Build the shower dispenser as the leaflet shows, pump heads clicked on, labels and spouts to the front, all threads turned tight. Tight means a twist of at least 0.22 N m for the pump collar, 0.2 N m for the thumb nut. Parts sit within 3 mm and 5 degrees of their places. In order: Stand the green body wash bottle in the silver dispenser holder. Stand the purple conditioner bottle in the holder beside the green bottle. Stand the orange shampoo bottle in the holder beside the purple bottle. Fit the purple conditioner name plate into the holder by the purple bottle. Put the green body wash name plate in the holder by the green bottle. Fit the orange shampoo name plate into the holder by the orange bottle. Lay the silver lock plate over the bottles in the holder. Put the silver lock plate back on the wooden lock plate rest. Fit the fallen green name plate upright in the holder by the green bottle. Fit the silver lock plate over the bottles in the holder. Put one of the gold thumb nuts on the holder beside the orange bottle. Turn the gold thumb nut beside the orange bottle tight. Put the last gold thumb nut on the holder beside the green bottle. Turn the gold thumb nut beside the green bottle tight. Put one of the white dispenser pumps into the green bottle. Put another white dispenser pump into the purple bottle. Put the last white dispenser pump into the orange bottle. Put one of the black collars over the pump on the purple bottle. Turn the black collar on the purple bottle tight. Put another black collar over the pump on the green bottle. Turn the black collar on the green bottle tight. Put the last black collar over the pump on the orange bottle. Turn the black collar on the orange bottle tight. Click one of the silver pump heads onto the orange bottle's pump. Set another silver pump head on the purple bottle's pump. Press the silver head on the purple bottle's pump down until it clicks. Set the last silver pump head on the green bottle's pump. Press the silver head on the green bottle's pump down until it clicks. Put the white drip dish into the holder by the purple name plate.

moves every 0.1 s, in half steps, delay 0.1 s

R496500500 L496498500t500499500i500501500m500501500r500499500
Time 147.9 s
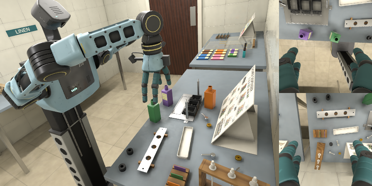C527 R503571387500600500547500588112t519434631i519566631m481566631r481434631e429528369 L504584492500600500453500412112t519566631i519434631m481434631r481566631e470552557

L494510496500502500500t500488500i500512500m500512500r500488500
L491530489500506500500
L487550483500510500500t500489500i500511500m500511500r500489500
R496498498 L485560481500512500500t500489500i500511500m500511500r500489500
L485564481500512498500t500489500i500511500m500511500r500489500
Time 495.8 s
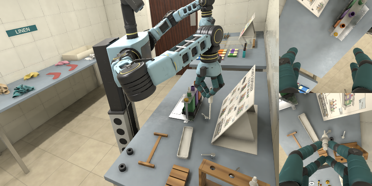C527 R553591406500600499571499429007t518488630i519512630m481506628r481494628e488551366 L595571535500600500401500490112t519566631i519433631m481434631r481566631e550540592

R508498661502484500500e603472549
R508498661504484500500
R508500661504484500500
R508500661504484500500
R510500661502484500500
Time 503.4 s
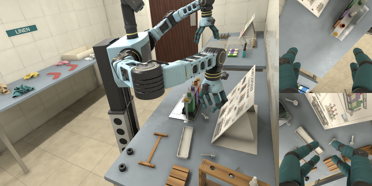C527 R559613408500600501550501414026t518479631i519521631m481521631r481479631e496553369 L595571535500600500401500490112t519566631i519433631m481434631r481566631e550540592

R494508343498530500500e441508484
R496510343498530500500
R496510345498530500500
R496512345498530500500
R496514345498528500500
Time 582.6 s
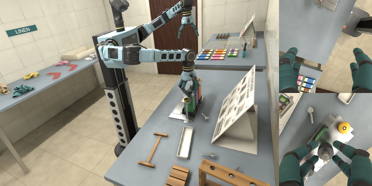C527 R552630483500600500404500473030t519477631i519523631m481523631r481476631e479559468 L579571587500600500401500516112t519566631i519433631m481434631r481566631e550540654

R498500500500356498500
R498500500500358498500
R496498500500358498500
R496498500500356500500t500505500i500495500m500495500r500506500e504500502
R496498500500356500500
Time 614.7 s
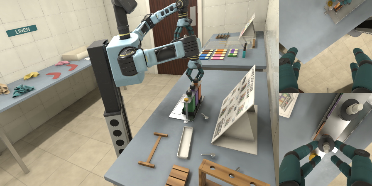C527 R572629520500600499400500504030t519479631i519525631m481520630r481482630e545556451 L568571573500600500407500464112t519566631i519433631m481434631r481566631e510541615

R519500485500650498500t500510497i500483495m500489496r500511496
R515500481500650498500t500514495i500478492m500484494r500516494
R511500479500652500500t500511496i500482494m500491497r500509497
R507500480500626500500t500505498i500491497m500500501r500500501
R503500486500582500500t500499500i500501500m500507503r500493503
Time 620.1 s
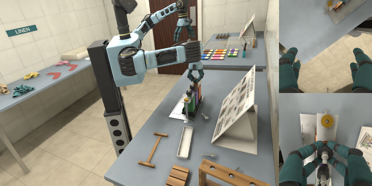C527 R571630515500600500585500448007t519488629i519511630m481511629r481489630e546560445 L568571573500600500407500464112t519566631i519433631m481434631r481566631e510540616

R498498498500656500500t500510496r500518492
R498498498500656500500
R498498498500656500500i500482492m500485493r500517492
R498498498500656498500t499509497i500483493m500486494r500516493
R498498498500656498500t499508497i500485493m500488494r500515493
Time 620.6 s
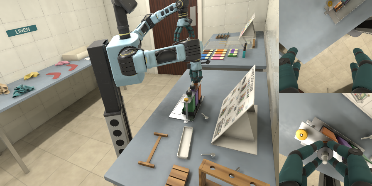C527 R571630515499600500495500400006t519489629i519511630m481511629r481489630e545558445 L568571573500600500407500464112t519566631i519433631m481434631r481566631e510540616

R498498498500656500500t499507497i500486493m500489495r500514494
R498498498500656500500t499505498i500489495m500492497r500511496
R498498498500656500500t499504499i500491496m500494498r500509497
R498498498500656500500t499503499m500494498r500508497
R498498498500656500500i500492497m500495498r500508497e498484506
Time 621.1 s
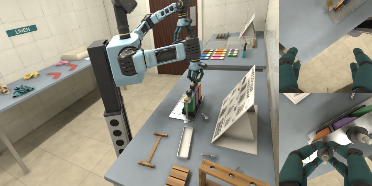C527 R571630516500600500409500458008t519488630i519512630m481511630r481488630e545557445 L568571573500600500407500464112t519566631i519433631m481434631r481566631e510540616

R498498498500656500500t500503499i500494497m500496498r500506497
R498500498500656500500t500502499i500494498m500497499r500505498
R498498498500656500500i500496498m500498499r500504498
R498498496500656500500t500501500i500498500m500499500r500502500
R496498498500648500500t500499500i500501500m500501500r500499500
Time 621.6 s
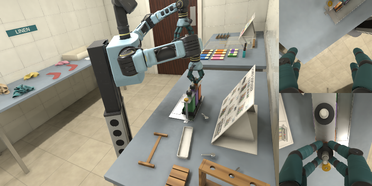C527 R571630516500600500421500561009t519487630i519512630m481512630r481487630e545554446 L568571573500600500407500464112t519566631i519433631m481434631r481566631e510540616

R496498498500608500500t500497500i500503500m500503500r500497500
Rt500495500i500505500m500505500r500495500
Rt499490500i500510500m500510500r500490500
Rt499491500i500510500r500490500
Rt500496500i500506500r500494500
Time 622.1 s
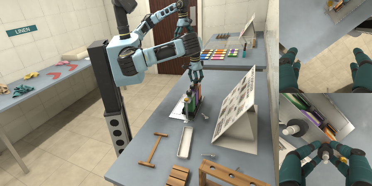C527 R571630516500600500477500597021t519481630i519518631m481518630r481482631e545552447 L568571573500600500407500464112t519566631i519433631m481434631r481566631e510540616

Ri500502500r500498500
R498500498502474500500m500501500
R498500498502428500500i500499500
R498500496500386500500
R498500496500360500500
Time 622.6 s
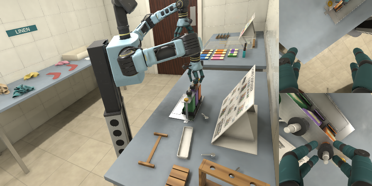C527 R571630516500600500465500594031t519477630i519524631m481523630r481476631e545553446 L568571573500600500407500464112t519566631i519433631m481434631r481566631e510540616

R498498498500350498500
R498498500500346498500t500500501m500500501
R498498498500344498500
R498500498500344500500
R498500498500344500500
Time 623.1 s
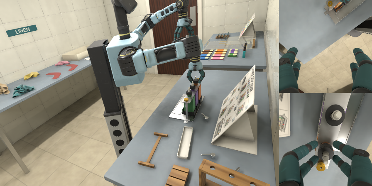C527 R571630515500600500402500519030t519477631i519523631m481523631r481476631e545555446 L568571573500600500407500464112t519566631i519433631m481434631r481566631e510540616

R498500498500344500500
R498498498500344498500
R498498498500346498500
R496500498500346500500
R496500498500344500500
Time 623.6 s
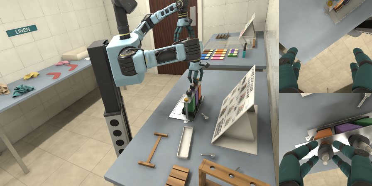C527 R571630515500600500437500422030t519477631i519523631m481523631r481476631e545558445 L568571573500600500407500464112t519566631i519433631m481434631r481566631e510540616

R498500498500344500500
R498498498502344500500
R498498498502344500500
R498498498502344498500e500498500
R498500498500344498500t500506500i500495501m500494500r500510501
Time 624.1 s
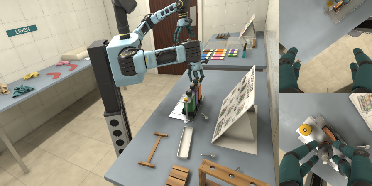C527 R571630515500600500540500408030t519477631i519523631m481523631r481476631e546560445 L568571573500600500407500464112t519566631i519433631m481434631r481566631e510540616

R498500498500344498500i500495501
R498498498500370500500t500506500i500495500m500494500r500505500
R498498498500416500500t500505500i500494500m500494500r500504500
Rt500505499i500492498m500493498r500507498
Rt500502500i500497500m500497500r500502500
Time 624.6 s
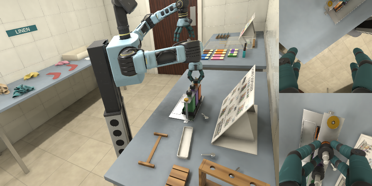C527 R571630516500600500598500480017t519484631i519517631m481517631r481484631e546559445 L568571573500600500407500464112t519566631i519433631m481434631r481566631e510541616

R496500498500522500500t500504498i500494497m500494497r500507497
R496500498500572500500t500508496i500489495m500489495r500511495
R498500498500616500500t500506497i500491496m500491496r500509496
R498498498500640500500i500492497r500508497
R498498498500650500500t499507498i500487495m500488495r500513495
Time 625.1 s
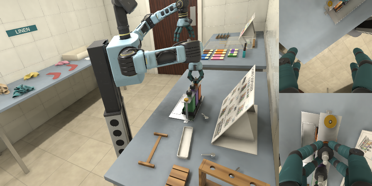C527 R571631515500600500590500457009t519488630i519513630m481512630r481488630e546559445 L568571573500600500407500464112t519566631i519433631m481434631r481566631e510541616

R498498498500654500500t499511496i500482492m500482492r500518492
R498498498500656500500
R498498498500656500500t500509496i500484493m500485493r500516492
R498498498500656500500t500507498i500488496m500489496r500512495
R498498498500656500500t499505498i500491497m500492497r500509496
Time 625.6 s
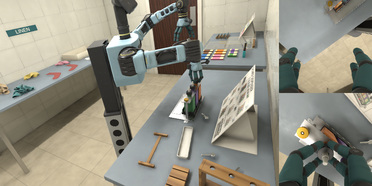C527 R571631515500600500506500400007t519489630i519512630m481511630r481489630e545559445 L568571573500600500407500464112t519566631i519433631m481434631r481566631e510541616

R498498498500656500500t499503499i500493497m500494498r500507497
R498498498500656500500t499502499i500495498m500496498r500505498e500490506
R496498498500656500500t500501500i500497499m500497499r500503499
R496498498500656500500t500501500i500498499m500498499r500502499
R496498498500656500500r500503499
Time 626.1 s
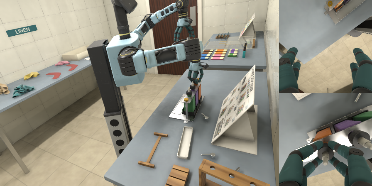C527 R571631516500600500414500448009t519488630i519513630m481513630r481488630e545557445 L568571573500600500407500464112t519566631i519433631m481434631r481566631e510540616

R498500498500656500500r500503499
R498500498500656500500t499501500m500498500
R498498498500656500500i500498500r500502500e498486506
R498498498500656500500t500501500i500499500m500499500r500501500
R498498498500656500500t501500500i500499500m500500499r500500499
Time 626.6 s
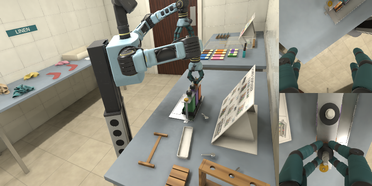C527 R571631515500600500414500552010t519487631i519513631m481513631r481487631e545555446 L568571573500600500407500464112t519566631i519433631m481434631r481566631e510540616

R498498498500630500500t500498500i500502500m500502500r500498500
R498500498502584500500t500496500i500504500m500504500r500496500
R498500496502542500500t499490500i500509500m500509500r500491500
Ri500511500m500511500r500490500
Ri500508500m500506500
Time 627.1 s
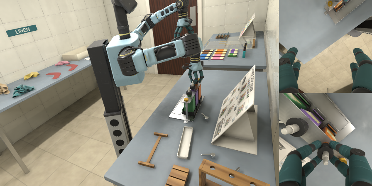C527 R571631516500600500476500597019t519482631i519517631m481517631r481483631e545553447 L568571573500600500407500464112t519566631i519433631m481434631r481566631e510540616

Ri500502500r500497500
hold
R498498500500492500500
R498498500500452500500
R496498498500404500500
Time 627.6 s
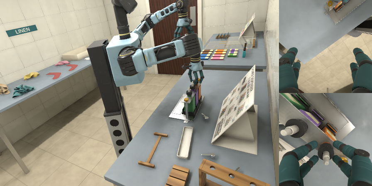C527 R571631515500600501475499597031t519477631i519523631m481523631r481476631e545553446 L568571573500600500407500464112t519566631i519433631m481434631r481566631e510540616

R496498498500368500500
R498498498500352500500
R498498500500348498500
R498498498500346498500
R498500498500344498500
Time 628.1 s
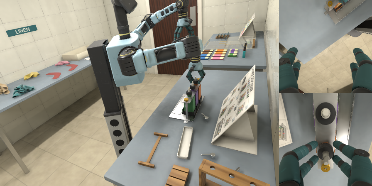C527 R571631516500600500408500540030t519477631i519523631m481523631r481476631e545555446 L568571573500600500407500464112t519566631i519433631m481434631r481566631e510540616

R496500498500344500500
R498500498500344500500
R498498498500344500500
R498498498500344498500
R496498498500344498500
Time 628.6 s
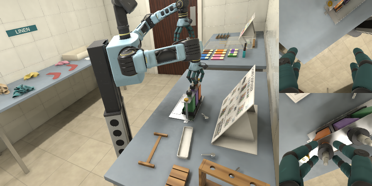C527 R571631516499600500422500437030t519477631i519523631m481523631r481476631e545558445 L568571573500600500407500464112t519566631i519433631m481434631r481566631e510540616

R496498498500344498500
R498498498500346500500
R498498498500346500500
R498498498500344500500
R498500498500344500500
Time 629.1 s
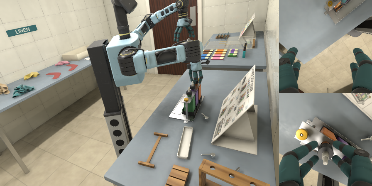C527 R571631516500600500519500402030t519477631i519523631m481523631r481476631e545559445 L568571573500600500407500464112t519566631i519433631m481434631r481566631e510540616

R498500498500344500500t500505500i500495500m500495500r500505500
R498500498500344500500m500491500r500510500
R498498498502352500500t500505500i500495500m500496500r500504500
R498498498502392500500t500505500i500495500m500496500r500504500
Rt500505500i500495500m500497500r500503500
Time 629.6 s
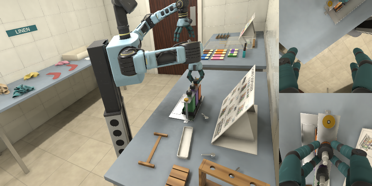C527 R571631516500600500595500469020t519482631i519518631m481517631r481483631e546561445 L568571573500600500407500464112t519566631i519433631m481434631r481566631e510540616

Rt500503499i500495499m500495499r500506499
R496498498500500500500t500508497i500488495m500487495r500514495e502494504
R498500498500546500500t500512494i500481491m500480491r500521491
R498498498500594500500t500512495i500481491m500480491r500520491
R498498498500630500500t500511495i500481491r500519491
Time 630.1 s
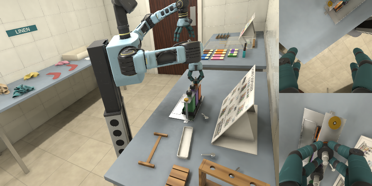C527 R571631516500600500596500473007t519488629i519512629m481511629r481489630e546560445 L568571573500600500407500464112t519566631i519433631m481434631r481566631e510540616

R498498498500646500500
R498498498500652500500
R496498498500656500500i500483492
R498498498500656500500r500519491
R498498498500656500500e500492506
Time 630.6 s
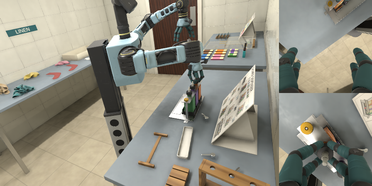C527 R571631516500600500527500404006t519489629i519511629m481511629r481489630e546560445 L568571573500600500407500464112t519566631i519433631m481434631r481566631e510540616

R498498498500656500500
R498498498500656500500
R498498498500656500500
R498498498500656500500
R498498498500656500500
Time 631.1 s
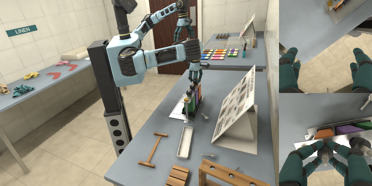C527 R571631516500600500428500431006t519489629i519511629m481511629r481489630e545558445 L568571573500600500407500464112t519566631i519433631m481434631r481566631e510541616

R498498498500656500500
R498498498500656500500
R498498498500656500500e499488510
R496498498500656500500
R496498498500656500500t499507497i500487494m500487494r500515493
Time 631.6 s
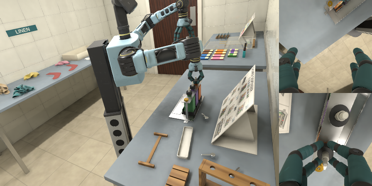C527 R571631516500600500405500532006t519489629i519511629m481511629r481489630e545557446 L568571573500600500407500464112t519566631i519433631m481434631r481566631e510541615

R496498498500656502500t500503499i500495498m500495498r500505498
R498498498500648502500t500499500i500501500m500501500r500499500
R498498498500608500500t500497500i500503500m500503500r500497500
R498498498500562500500t500495500i500504500m500504500r500496500
Rt499491501i500509501m500509501r500490501
